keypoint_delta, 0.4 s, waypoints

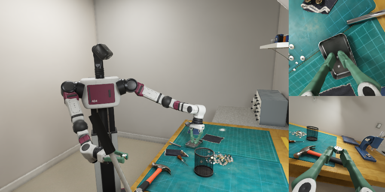R -116 476 862, 91 0 -41, -41 0 -91, 20. L 306 571 1214, -17 97 -15, -69 0 73, 8. Camera 600, -1 21 98, 100 4 0

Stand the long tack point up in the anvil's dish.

R500500500492500482509500519 L500507500497500504504500497
